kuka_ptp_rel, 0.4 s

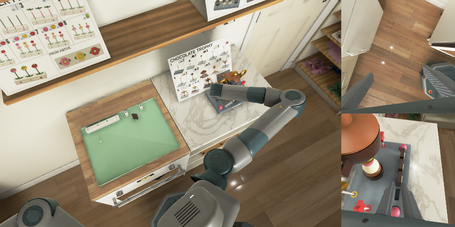R joints 80 115 -101 125 -123 94 -43, 172 -735 938, -26 -47 -84, -85 53 -4, 20. L joints 99 -7 90 91 81 91 95, 559 554 1072, 0 0 -100, 0 -100 0, 128. Torso joints 733. Base. Camera 119 8 2063, 25 -38 -89, -85 -52 -2

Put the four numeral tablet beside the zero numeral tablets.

R: PTP_REL {A1 2.36, A2 -5.93, A3 2.23, A4 5.10, A5 5.96, A6 5.58, A7 -2.95}
R: GRIP(20.4)
L: PTP_REL {A1 -0.04, A2 -0.06, A3 0.03, A4 0.23, A5 0.08, A6 -0.08, A7 -0.16}
SET_torso({t1 1.2})
